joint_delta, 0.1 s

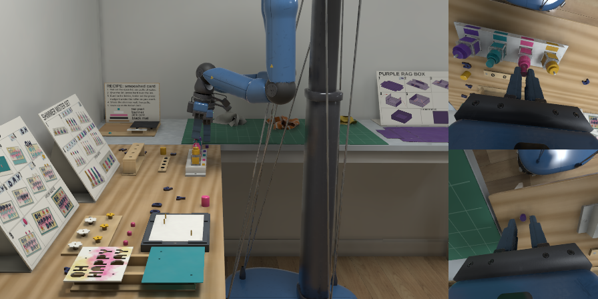R joints 18 -19 105 0 -86 -19, 303 -289 43, 0 0 -100, -1 100 0, 27. L joints -42 -10 112 -7 -94 42, 336 21 123, 18 0 -98, -1 100 0, 13. Torso joints 816. Base. Camera 250 1959 536, -1 -97 -23, -100 1 1

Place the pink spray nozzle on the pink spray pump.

R500507457500535500500 L500500493500507500493 B500500500
